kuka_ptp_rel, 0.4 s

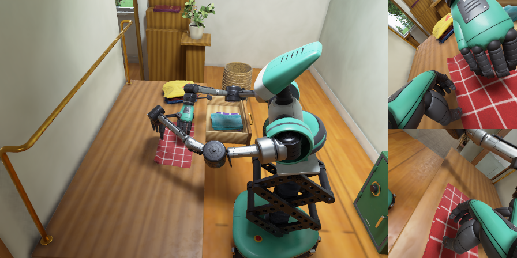R joints 77 31 -49 95 86 -84 -33, 535 -34 862, 1 -1 -100, 6 100 -1, 41, tips 15 19 124, 21 75 125, 4 75 125, -13 75 122, -27 77 109. L joints 93 16 -60 56 90 -77 -43, 664 21 862, -1 1 -100, -24 97 1, 42, tips 15 -18 124, 21 -75 125, 4 -75 126, -12 -75 122, -27 -77 109. Torso joints 138. Base. Camera 328 1129 1737, 12 -80 -59, -99 -17 2

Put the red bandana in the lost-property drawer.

R: PTP_REL {A1 0.59, A2 -3.46, A3 -1.33, A4 -2.98, A5 1.25, A6 -1.43, A7 -5.44}
R: GRIP(41.5)
L: PTP_REL {A1 1.68, A2 -7.25, A3 0.42, A4 -10.68, A5 1.63, A6 -2.76, A7 -10.74}
